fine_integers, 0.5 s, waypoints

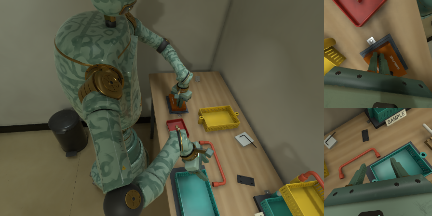R 434 -322 141, 63 -13 -77, -19 -98 1, 69. L 368 130 52, 0 -2 -100, -78 62 -1, 7. Base. Camera 209 -665 861, 5 68 -73, 100 0 7
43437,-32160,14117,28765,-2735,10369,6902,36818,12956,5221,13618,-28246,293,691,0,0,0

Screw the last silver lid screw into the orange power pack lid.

43422,-32173,14110,28765,-2735,10369,6902,36849,12954,4949,-2554,-31366,295,0,-2,-5,-2
